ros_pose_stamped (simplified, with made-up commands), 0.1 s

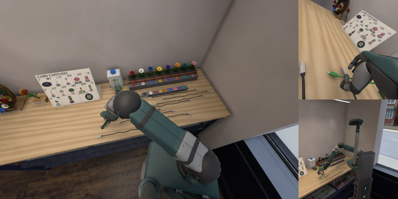R 280 581 61, -11 8 -99, 55 84 1, 10, tips 18 29 106, 17 66 108, 6 44 74. Base. Head 10 57. Camera 9 186 893, 53 9 -84, 17 -99 0
pose: {position: {x: 0.2799, y: 0.5806, z: 0.0615}, orientation: {x: -0.285, y: -0.956, z: -0.023, w: 0.066}}
gripper: {position: 0.0104}
thumb: {thumb_x: 0.0177, thumb_y: 0.0292, thumb_z: 0.1060}
index: {index_x: 0.0175, index_y: 0.0656, index_z: 0.1075}
middle: {middle_x: 0.0065, middle_y: 0.0436, middle_z: 0.0739}
base: {forward: 0.0000, left: 0.0000, turn_left: 0.000}
head: {pan: 0.172, tilt: 0.998}

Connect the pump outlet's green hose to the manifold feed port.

pose: {position: {x: 0.2721, y: 0.5894, z: 0.0452}, orientation: {x: -0.269, y: -0.961, z: -0.015, w: 0.060}}
thumb: {thumb_x: 0.0176, thumb_y: 0.0288, thumb_z: 0.1058}
index: {index_x: 0.0174, index_y: 0.0660, index_z: 0.1072}
middle: {middle_x: 0.0064, middle_y: 0.0437, middle_z: 0.0741}
